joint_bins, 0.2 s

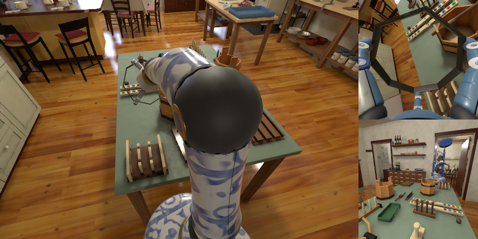R joints -37 4 -44 114 17 12 148, 611 -48 323, 77 -6 -63, -63 -24 -74, 142, tips 0 -95 138, 82 47 138, -83 47 137. Torso joints 505. Base. Camera 12 113 730, 61 -33 -72, -47 -88 0

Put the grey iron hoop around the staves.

128 128 128 128 129 128 127 255 128 128 128 128 128 128 128 128 128 128 115 98 126
